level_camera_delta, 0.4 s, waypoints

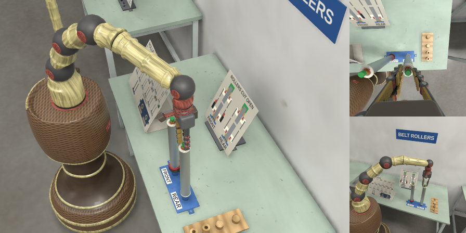R 0 1144 938, 1 100 0, 33 0 -94, 29. Base. Camera 1539, -2 73 68, 100 3 0

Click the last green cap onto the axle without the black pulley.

R487444495499500500540 B500500500
